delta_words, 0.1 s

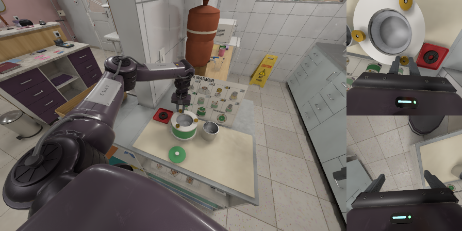R 516 359 61, 0 100 0, -83 0 55, 110. L 46 549 536, 0 100 0, -97 0 24, 24. Base. Head 34 48. Camera 694, 0 75 67, 100 0 0

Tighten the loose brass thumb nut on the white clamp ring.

R right 0 L right 1 near 1 cw 23 close 8 B500500500
